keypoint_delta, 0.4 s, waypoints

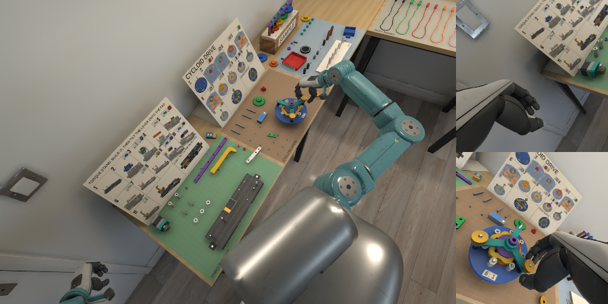R 232 826 694, 0 100 -1, -70 1 71, 30, tips 15 24 124, 24 69 125, 6 69 125. L -495 773 1, 0 100 0, 63 -1 -78, 16, tips 15 -31 125, 24 -63 126, 7 -63 126. Base. Camera 916, -11 87 47, 99 13 0

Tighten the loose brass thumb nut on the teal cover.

R498500501511501539491501460t500499500i499500500m500500500 L499500501t500501500i500500500m500500500 B500500500
